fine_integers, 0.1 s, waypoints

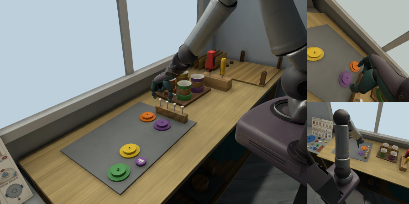R 510 193 180, 0 0 -100, 90 43 0, 40, tips 15 9 125, 14 85 126, 7 44 74, -10 40 66, -21 39 60. Base. Camera -215 655 645, 76 -43 -49, -52 -85 -5
50986,19282,18046,16695,26588,-52,3996,1490,938,12453,1440,8471,12577,663,4395,7441,-981,4010,6573,-2114,3926,5972,0,0,0

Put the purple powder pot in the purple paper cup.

44385,28981,16789,14319,27963,-16,4007,1550,945,12458,1439,8518,12574,665,4398,7366,-985,4015,6491,-2086,3928,5974,-34,-44,-1
